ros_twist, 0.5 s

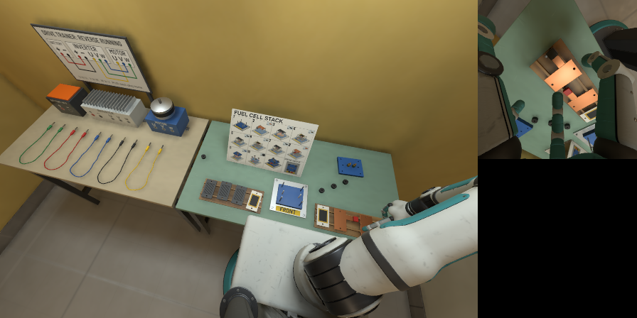R 352 -351 128, 0 0 -100, 5 100 0, 144, tips 0 -119 127, 69 -23 147, 68 94 130, 3 -3 137, -69 -23 147. Base. Camera 7 201 964, 50 13 -86, 25 -97 0

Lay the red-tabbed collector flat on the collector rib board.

twist: {linear: {x: -0.001, y: 0.035, z: 0.000}, angular: {x: 0.00, y: 0.00, z: -0.99}}
gripper: {position: 0.143}
thumb: {thumb_x: 0.000, thumb_y: 0.000, thumb_z: 0.000}
index: {index_x: 0.000, index_y: 0.000, index_z: 0.000}
middle: {middle_x: 0.000, middle_y: 0.000, middle_z: 0.000}
ring: {ring_x: 0.000, ring_y: 0.000, ring_z: 0.000}
little: {little_x: 0.000, little_y: 0.000, little_z: 0.000}
cmd_vel: {linear: {x: 0.000, y: 0.000}, angular: {z: 0.000}}
